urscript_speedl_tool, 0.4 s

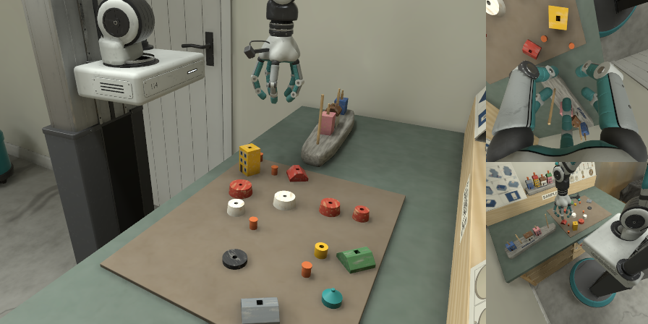R 92 271 954, -1 100 2, 29 -1 96, 55, tips 0 -36 147, 34 -11 147, 21 28 147, -21 28 147, -34 -11 147. Base. Camera 1292, 0 44 90, 100 -1 0

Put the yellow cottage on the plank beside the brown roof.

speedl(in_tool([0.092, -0.179, 0.092, 0.00, -0.03, 0.17]), a=5)
rq_move(167)
set_thumb([0.000, 0.000, 0.000])
set_index([0.000, 0.000, 0.000])
set_middle([0.000, 0.000, 0.000])
set_ring([0.000, 0.000, 0.000])
set_little([0.000, 0.000, 0.000])
set_base([0.000, 0.000, 0.000])
